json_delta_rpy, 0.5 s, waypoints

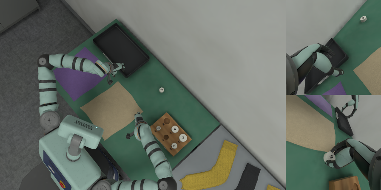R 503 -48 51, 0 1 -100, 55 84 1, 28, tips 13 20 104, 18 61 105, 3 61 105. L 603 240 100, 0 0 -100, -100 0 0, 50, tips 13 -8 105, 18 -70 105, 3 -71 105. Base. Camera 284 -317 1555, 22 23 -95, 75 -66 1

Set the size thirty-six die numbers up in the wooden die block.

{"right": {"position": {"x": 50.4, "y": -39.7, "z": 27.3}, "rotation": {"roll": -0.4, "pitch": 0.0, "yaw": -17.3}, "grip": 0.16, "thumb": {"thumb_x": 1.9, "thumb_y": 19.8, "thumb_z": -5.4}, "index": {"index_x": -0.6, "index_y": -14.6, "index_z": -3.6}, "middle": {"middle_x": -0.3, "middle_y": -7.2, "middle_z": -2.1}}, "left": {"position": {"x": -0.2, "y": -0.1, "z": 0.0}, "grip": 0.63, "thumb": {"thumb_x": 0.1, "thumb_y": -0.2, "thumb_z": 0.0}, "index": {"index_x": -0.1, "index_y": 0.6, "index_z": 0.0}, "middle": {"middle_x": 0.0, "middle_y": -0.2, "middle_z": 0.0}}, "base": {"forward": 0.0, "left": 0.2, "turn_left": 0.0}}
